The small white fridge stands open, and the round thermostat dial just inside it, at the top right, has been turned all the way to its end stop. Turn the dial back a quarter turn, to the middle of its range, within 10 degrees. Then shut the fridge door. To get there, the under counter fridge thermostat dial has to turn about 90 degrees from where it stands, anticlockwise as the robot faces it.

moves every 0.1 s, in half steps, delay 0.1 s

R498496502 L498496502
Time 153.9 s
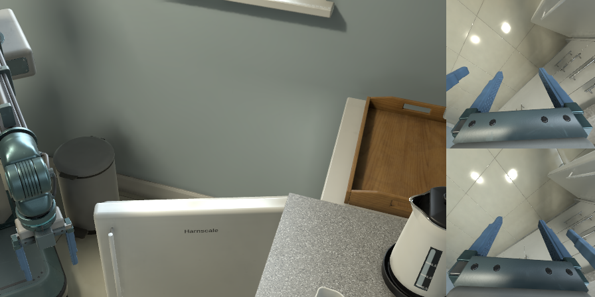C540 R380731412500600499589501545080e364668432 L419731426500600500589500546080e408668450

L504496504500502498500
L511496509498502494500
L521494518497504488500
L532494528497508482500
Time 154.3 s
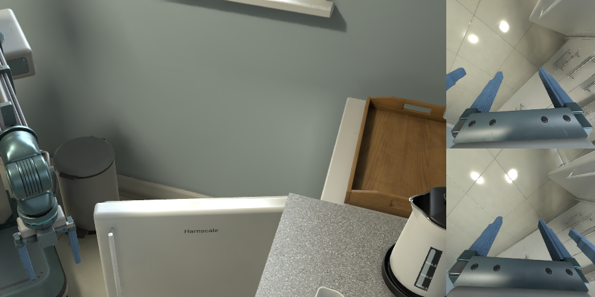C540 R380731412500600500589501545080e364668432 L421731427503600499589498545080e408668451

L545490537496512478500
L556488546496514472500
L564482551498516470500
L568478555498518468500
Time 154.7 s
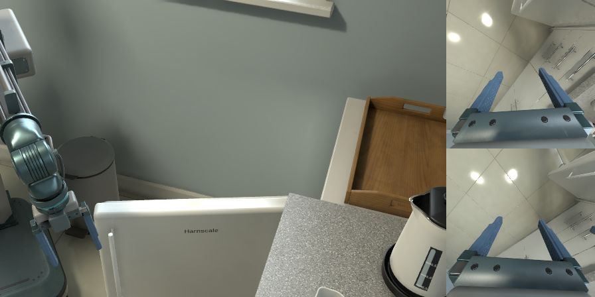C540 R380731412500600500589501545080e364668432 L432729436521598495591482536080e407668460

L571474561500518468500
L571472565502518468500
L575470568504518470500
L576468572504518470500
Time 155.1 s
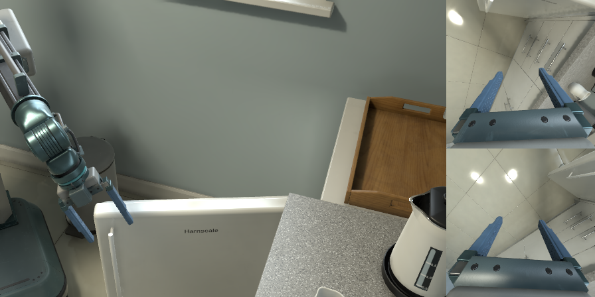C540 R380731412500600500589501545080e364668431 L448724449543590491589460523080e408668475

L574468573506518473500
L574468577508516475500
L572470577508514477500
L570470577508514479500
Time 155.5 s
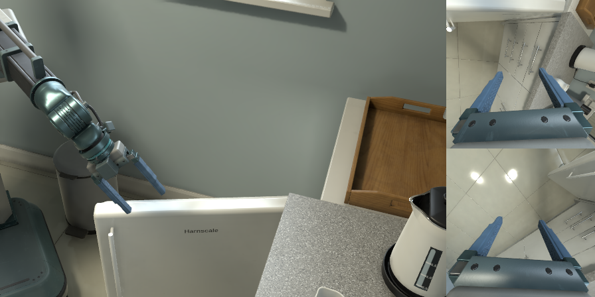C540 R380731412500600500589501545080e364668431 L465719466558581489581443509080e413668492

L570472577509512481500
L568476577509510483500
L568478581511508485500
L566480581511508487500
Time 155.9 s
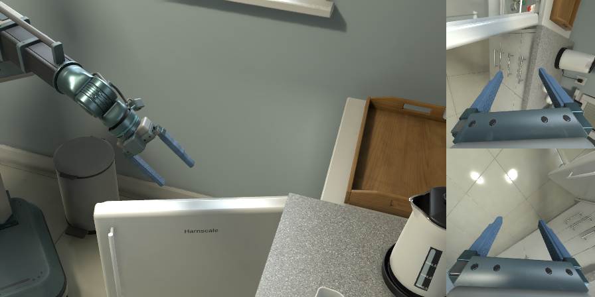C540 R380731412500600500589501545080e364668431 L482714483567573488573432498080e420668507

L566480581509506487500
L566482581509506489500
L566486579509506491500
L564486581510504493500
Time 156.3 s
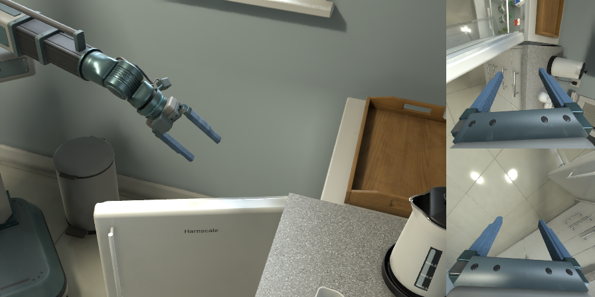C540 R380731412500600500589501545080e364668431 L497711501572568490567427488080e430668522

L565488583510502493500
L565488583510502495500
L564490581508502495500
L565492583508502495500
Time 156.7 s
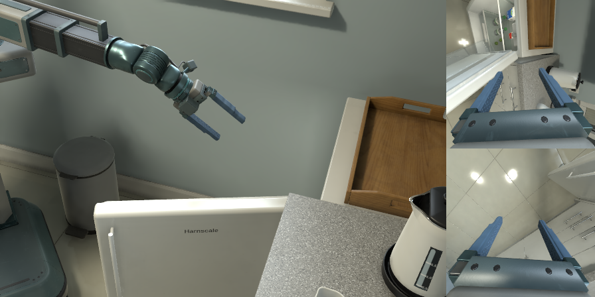C540 R380731412500600500589501545080e364668431 L512709519575566493564425481080e441668535

L563492583508502497500
L565492583510502497500
L565494583510502497500
L562494581508502497500
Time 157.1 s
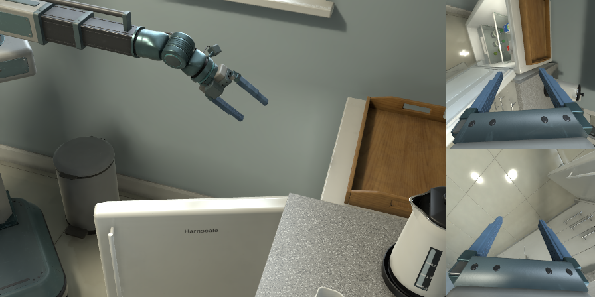C540 R380731412500600500589501545080e364668431 L527709538576565496562426475080e454668548

L560494582508502497500
L563494583510502499500
L558494580508502499500
L551494570508502499500
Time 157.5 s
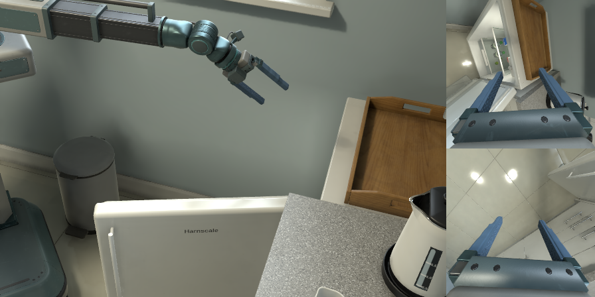C540 R380731412500600500589501545080e364668431 L542709556576565498561427469080e467668562

L540494555506502500500
L531494542504502500500
L518494529504500500500
L509496517
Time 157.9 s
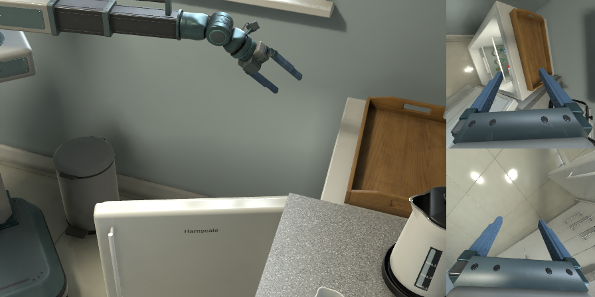C540 R380731412500600500589501545080e364668431 L550709567576564499560428465080e477668572

L503496508
hold
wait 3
L496494502
L494494502
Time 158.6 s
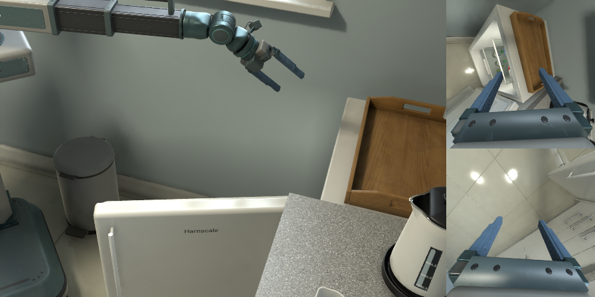C540 R380731412500600499589501545080e364668431 L552709569576565501561429465080e478668573

hold
hold
hold
R498498500 L498496500
R498508500e500512500 L498506500e500512500
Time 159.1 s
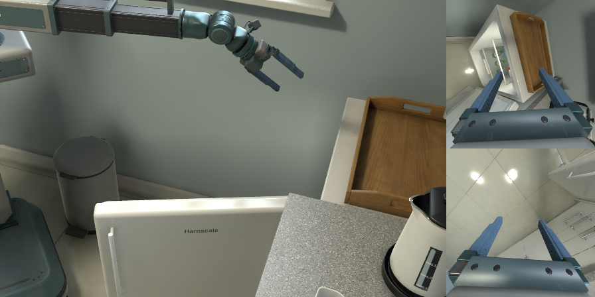C540 R380731412500600499589501545080e364668431 L551708569577564500560428465080e478668573

R498524500e500526500 L496522500e500526500
R498538500e500538500 L496536500e500538502
R498548500e500544500 L498546500e504544502
R498554502e500544500 L498552502e508544501
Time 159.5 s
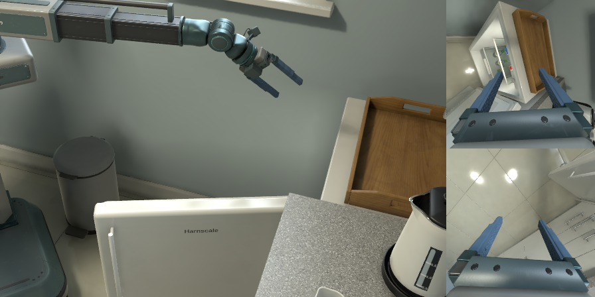C540 R380737412500600500589501545080e364673431 L551715569576565500561429465080e478673573

R496552502e500544500 L498548502e504544502
R496552500e500544500 L498544500e502544500
R498552500e500542500 L496544500e500542500
R498552500e500542500 L496544500e500542500
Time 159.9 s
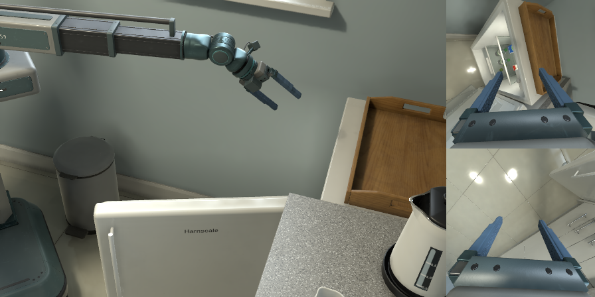C540 R380747412500600499589501545080e364683431 L551726569575566500562430465080e479683573

R498552502e500542500 L498542502e500542502
R498546500e500542500 L498536500e498542500
R498532500e500536500 L498524500e494536500
Re500518500 L496508500e496518500
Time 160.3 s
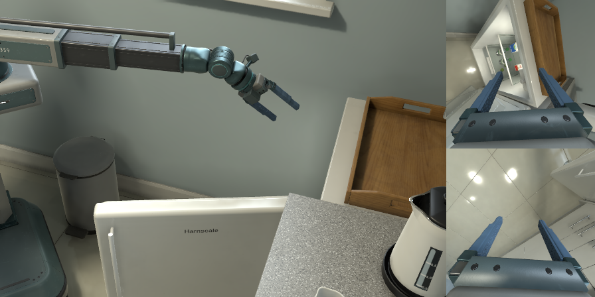C540 R380756412500600500589501545080e364693431 L551734569576565500561429465080e478693573

hold
hold
hold
hold
R498500500 L498498502
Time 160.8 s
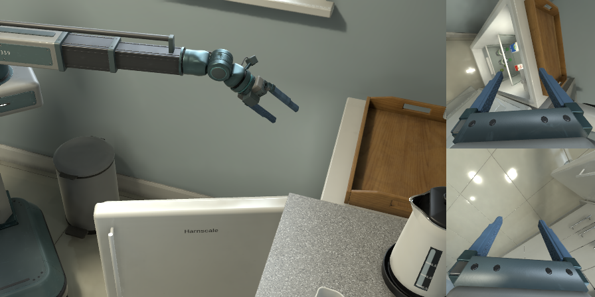C540 R380758412500600499589501545080e364695431 L551736569576564500560428465080e478695573

R498504502 L498502502
R498512502e500516500 L498510500e500516500
R498520500e500524500 L498518500e500524500
R498528500e500532500 L498526500e500532500
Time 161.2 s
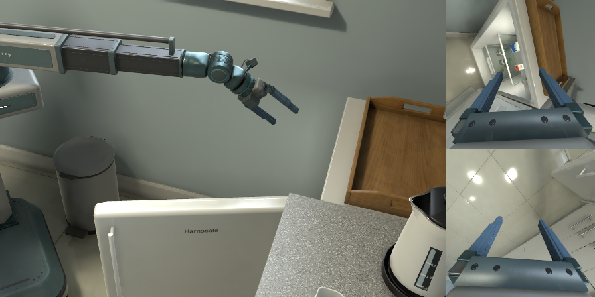C540 R380760412500600500589501545080e364697431 L551737569576564500560428465080e478697573

R496536500e500536500 L498534500e500536502
R496542500e500542500 L498540500e502542502
R498548500e500544500 L498546500e504544502
R498552500e500542500 L496550502e504542502
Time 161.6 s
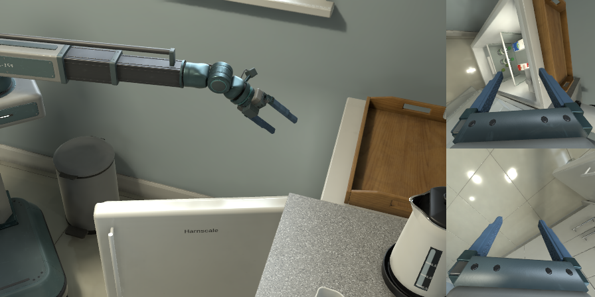C540 R380769412499600499589501545080e364705431 L551747569576565500561429465080e478705573

R498552502e500542500 L496546502e502542502
R498552502e500542500 L498544500e502542500
R498554500e500542500 L498546500e502542500
R498552500e500542500 L498544500e502542500
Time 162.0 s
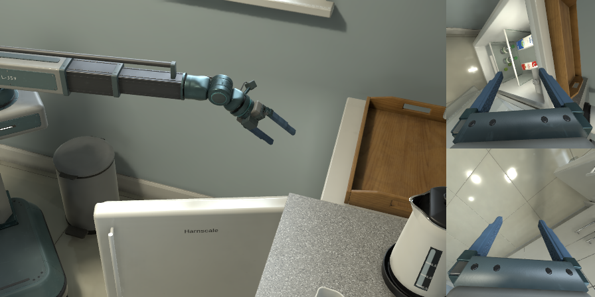C540 R380779412500600500589501545080e364715431 L551758569575566500562430465080e478715573

R498552500e500542500 L498542500e500542500
R498552500e500542500 L498542500e500542500
R498552500e500542500 L498544500e500542502
R498552500e500542500 L498544502e500542502
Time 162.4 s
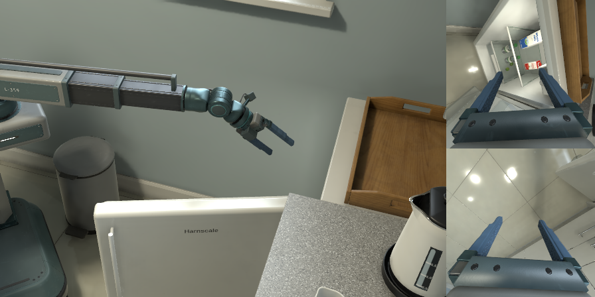C540 R380789412500600499589501545080e364725431 L551768569575566500562429465080e479725573

R498552502e500544500 L498544502e500544502
R498552502e500544500 L498544500e500544500
R498554500e500544500 L498544500e500544500
R498554500e500542500 L498544500e500542500
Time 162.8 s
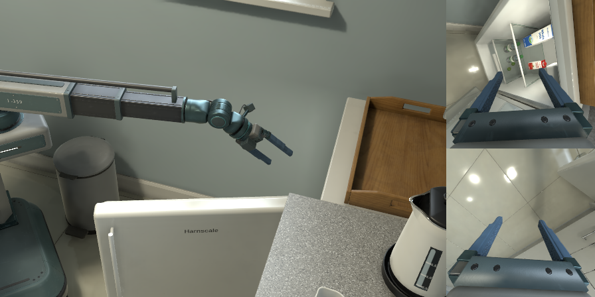C540 R380799412500600500589501545080e364735431 L551778569575566500562429465080e479735573

R498552500e500542500 L498544500e500542502
R498552500e500542500 L496544500e500542500
R498554500e500542500 L496546500e502542502
R498554500e500542500 L498544500e502542502
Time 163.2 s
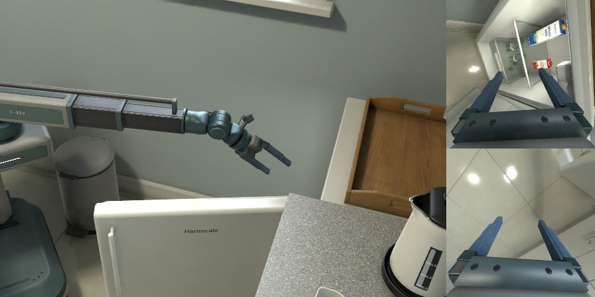C540 R380809412500600499589501545080e364745431 L551788569575566500562430465080e479745573

R498554500e500542500 L500544502e502542502
R498554500e500542500 L498544502e502542502
R498552502e500542500 L498542500e500542500
R498554502e500542500 L498544500e500542500
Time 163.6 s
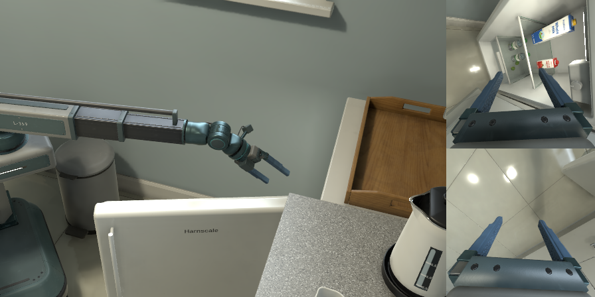C540 R380818412499600499589501545080e364755431 L551797569575566500562430465080e479755573

R500552500e500542500 L498542500e500542500
R500552500e502544500 L498544500e500544500
R498550500e500542500 L498542500e500542500
R498544500e500542500 L498536500e498542500
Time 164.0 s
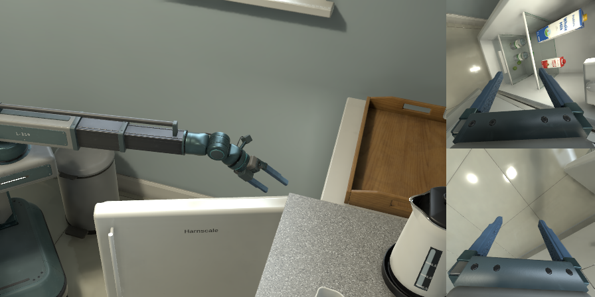C540 R380829412500600499589501545080e364765431 L551808569575566500562429465080e478765573

R498536500e500540500 L498528500e494540500
R498524500e500528500 L498520500e498528502
R498512500e500516500 L498510502e500516502
hold
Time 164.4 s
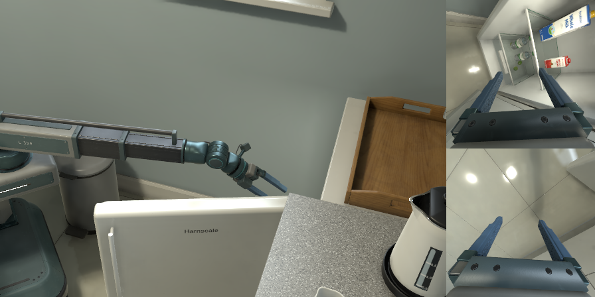C540 R380837412499600499589501545080e364773431 L551814569577564500560428465080e478773573

hold
L498494500
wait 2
L502490496498504496494
L505484492495506492488
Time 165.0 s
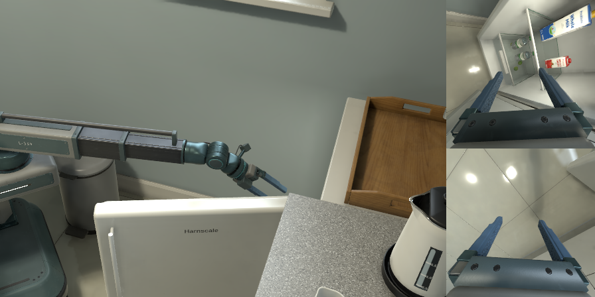C540 R380837412500600500589501545080e364774431 L551815569577564501560428465080e478774573

L511478487493506490500
L517472481491508487483
L522462474485510481500
L526452468480510479494
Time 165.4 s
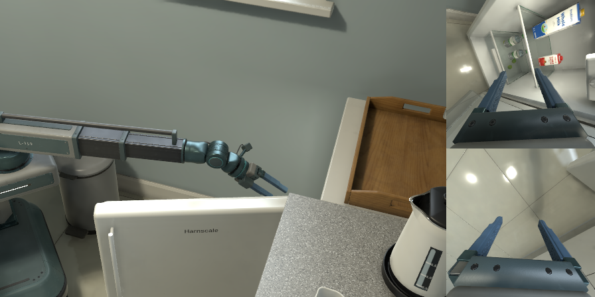C540 R380837412500600500589501545080e364774431 L554811566581559493553423465062e478774574

L527448466478510478500
L529442466476510478494
L529440464474508476500
L529438462474506478495
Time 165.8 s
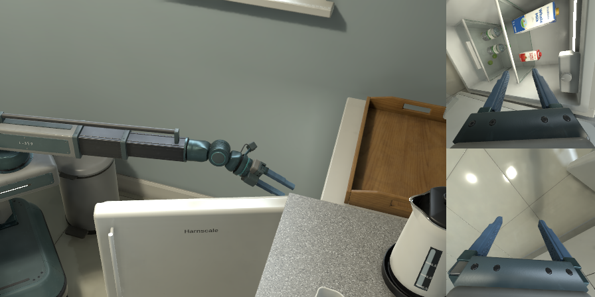C540 R380837412499600500589501545080e364774431 L560803559587545480539412474050e480774576

L529438462476504478500
L527440462480504479494
L527444460488504479500
L527450458498504478500
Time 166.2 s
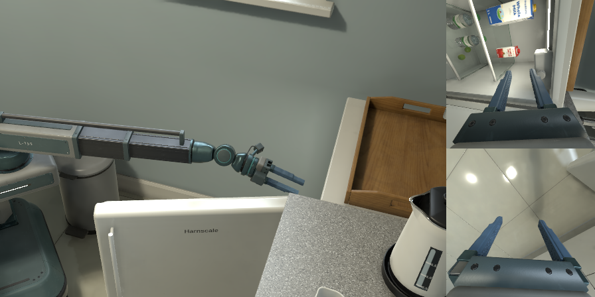C540 R380837412499600499589501545080e364774431 L567789550592523469521403491039e484774573

L523460458510504479500
L519470460521504480500
L514478469523502484500
L508486477521502486500
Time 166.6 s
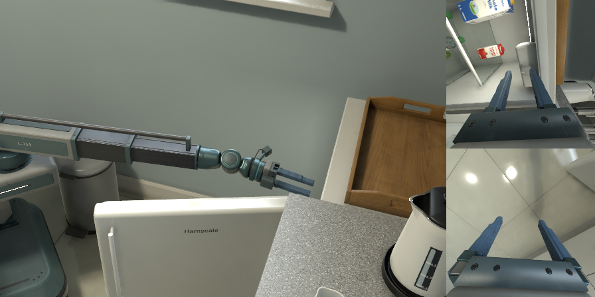C540 R380837412499600499589501545080e364774431 L573781541594511468506401484039e489774566

L503490484517502491500
L501492490514502493500
L502492494510502495500
L500494496
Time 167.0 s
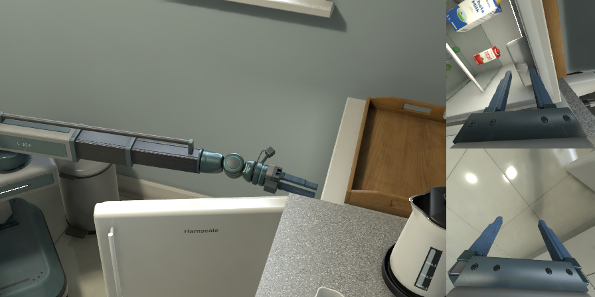C540 R380837412500600499589501545080e364774431 L575780537594509468499404471039e490774563

hold
hold
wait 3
L500494502
hold
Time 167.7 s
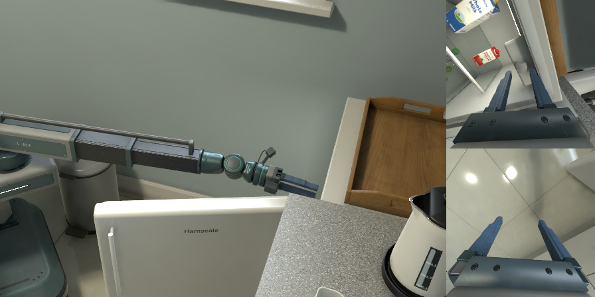C540 R380837412500600499589501545080e364774431 L575780536594508467498405469039e491774563

hold
hold
L506496500502498500500
L516496497
L525494492
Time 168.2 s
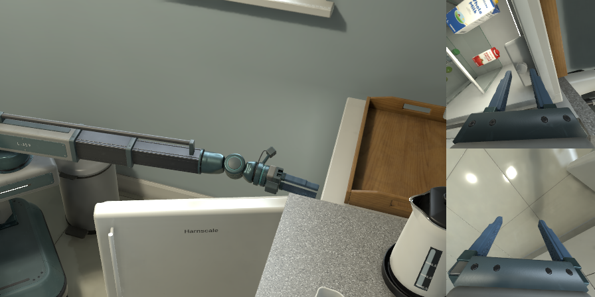C540 R380837412500600499589501545080e364774431 L576780536594509468498405468039e492774562

L531494490
L527496490
L519496492
L510494497
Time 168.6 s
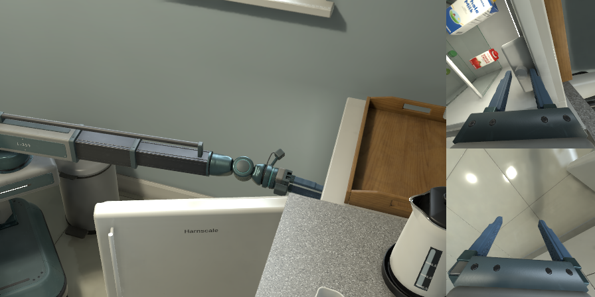C540 R380837412499600500589501545080e364774431 L582780534594509468498405468039e498774560

hold
hold
L496494500500500500461
hold
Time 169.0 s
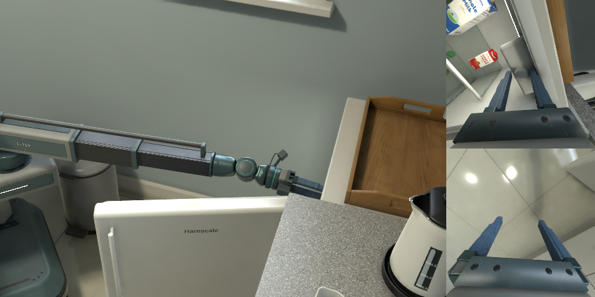C540 R380837412500600499589501545080e364774431 L584780534594509468498405468039e499774560

hold
hold
hold
hold
hold
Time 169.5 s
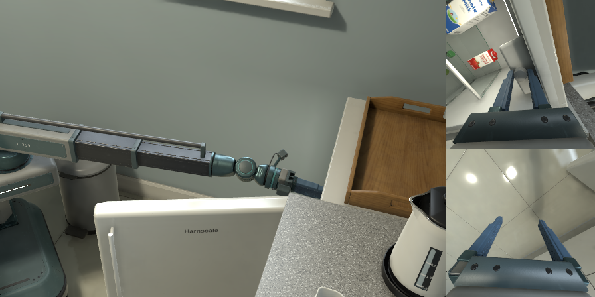C540 R380837412500600499589501545080e364774431 L584780533594508468498405468029e499774559

hold
L498496502481498508500
L498496502457496515500
L498496502436492523500
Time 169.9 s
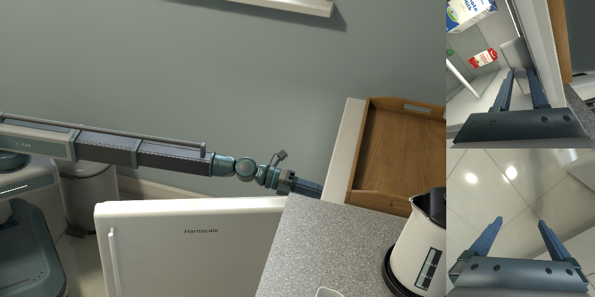C540 R380837412499600499589501545080e364774431 L584780533594508468500403474029e499774560

L498496502416490528500
L498496502404490533500
R498496502 L498494502402492534500
L498494502404492531500
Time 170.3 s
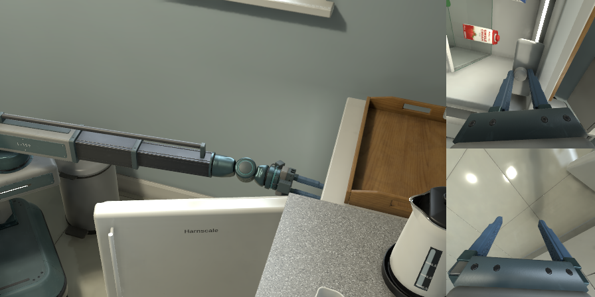C540 R380837412499600500589501545080e364774431 L584780533595508469519408534029e499774559

L498494502410490529500
L500494502428492524500
L500492502447494516500
L500492502469494508500
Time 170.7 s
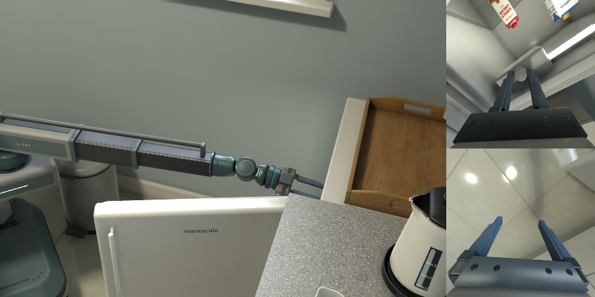C540 R380837412500600499589501545080e364774431 L583780533594509468532448579029e499774560

L500492502482496503500
hold
hold
L500492502500498498510
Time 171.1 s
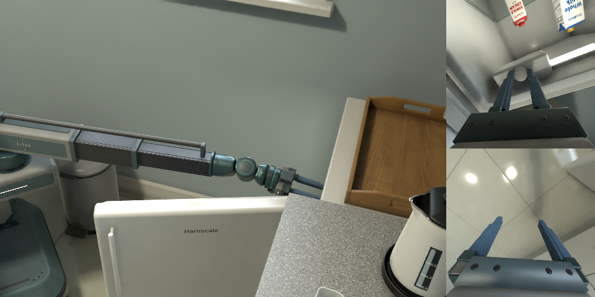C540 R380837412499600500589501545080e364774431 L583780533594509468534469589029e499774560

hold
hold
hold
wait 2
L496494502
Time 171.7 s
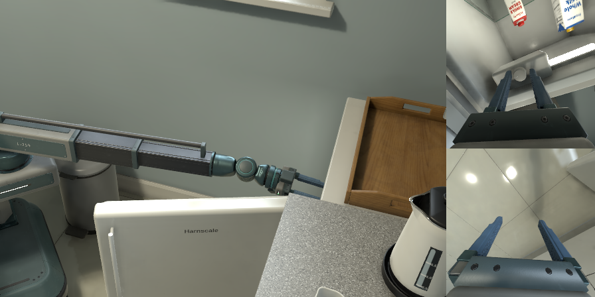C540 R380837412500600499589501545080e364774431 L584780533594509468533469589039e499774560

L486494505
L477494508
L469496512496498502500
L463498521492498505500
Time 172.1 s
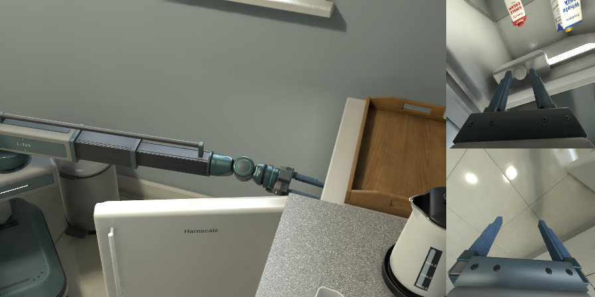C540 R380837412500600499589501545080e364774431 L581780534594508468533469589039e497774560

L472502524486498507500
L486506525481496511500
L488512529483494513500
L484518533491494515492
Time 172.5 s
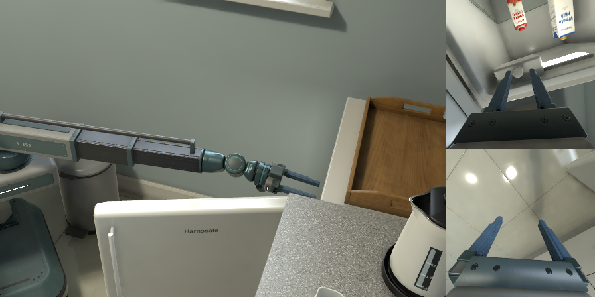C540 R380837412500600500589501545080e364774431 L576781539595511470532480593039e491774564

L483524535501494514500
L483528537507494514486
L483532539511492515500
L483534541515492515493
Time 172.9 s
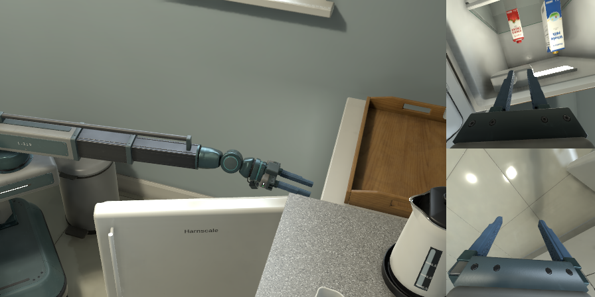C540 R380837412500600500589501545080e364774431 L573787547594521474530485594025e488774568

L481534542517490515500
L481536542517488517494
L481536544517486517500
L479534546515484517496
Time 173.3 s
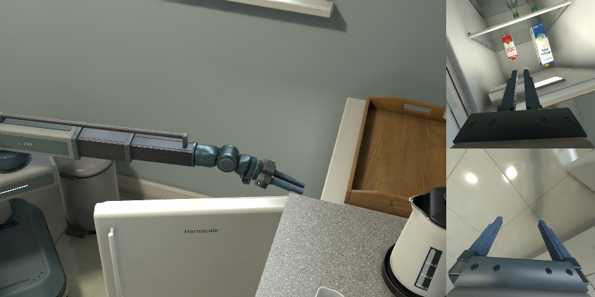C540 R380837412500600499589501545080e364774431 L569795555593532483525477594012e486774570

L481528540511484515500
L484522533509484513494
L488514523507488510500
L491508515502492506500
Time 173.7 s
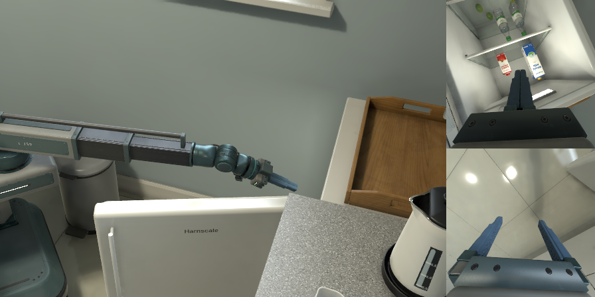C540 R380837412500600499589501545080e364774431 L565803565589546499517470594000e484774570

hold
hold
L498496500502500500500
hold
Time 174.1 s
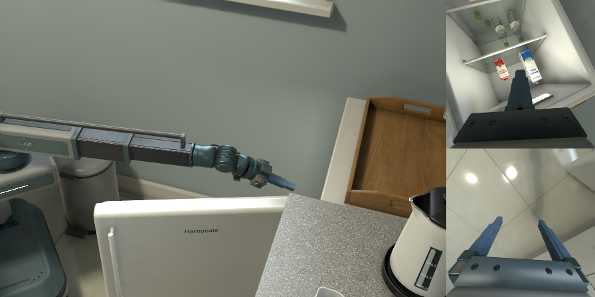C540 R380837412500600499589501545080e364774431 L564805567588548503514469594000e484774570

hold
R498496500
R498492500 L498488500
R498480500e500484500 L498478500e500484500
R498468500e500472500 L498468500e502472500
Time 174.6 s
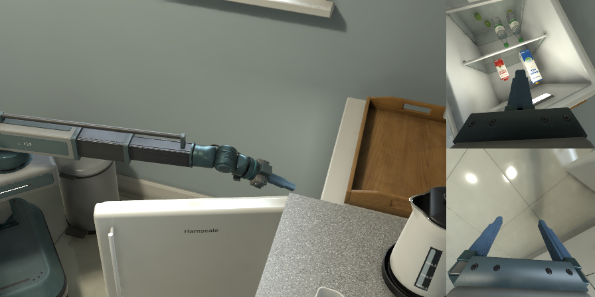C540 R380837412499600500589501545080e364774431 L564804566588548503514468594000e484774570

R498458500e500464500 L498456502e502464500
R500450500e500458500 L498448502e500458500
R500442500e500456500 L498440500e498456500
R498442500e500458500 L500442500e498458500
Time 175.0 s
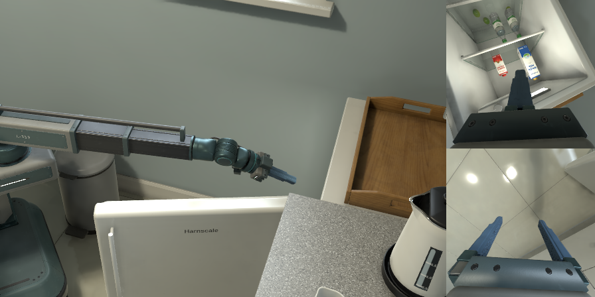C540 R380830412499600499589501545080e364766431 L564798567588548503514468594000e484766570

R498440500e500456500 L498444500e500456500
R498440500e500458500 L498444500e498458500
R498440502e500458500 L498446500e500458500
R498440502e500456500 L498448500e500456500
